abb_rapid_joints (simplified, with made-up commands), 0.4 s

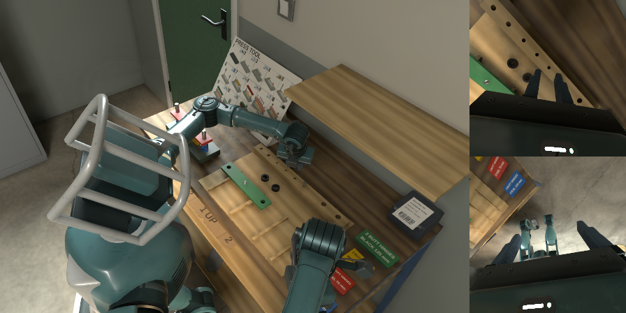R joints 140 43 -109 105 -51 98 -121, 375 -182 337, 0 0 -100, 0 -100 0, 110. L joints 86 56 -84 94 -112 96 -81, 523 368 121, 16 30 -94, 89 -46 0, 27. Torso joints 338. Base. Camera 194 -481 1055, 10 70 -71, 99 -14 0
T_ROB_R: MoveAbsJ [140.1,43.0,-108.5,105.4,-51.5,97.6,-121.0], v10, fine, tool0;
T_ROB_R: g_MoveTo 110.0;
T_ROB_L: MoveAbsJ [86.0,55.7,-83.8,93.9,-111.8,96.3,-80.9], v10, fine, tool0;
T_ROB_L: g_MoveTo 27.4;
Set_torso [338.1];
Set_base [0.0,0.0,0.0];

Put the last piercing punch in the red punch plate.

T_ROB_L: MoveAbsJ [84.6,48.0,-84.7,86.1,-113.6,92.9,-84.5], v150, fine, tool0;
Set_base [-0.1,0.2,0.0];
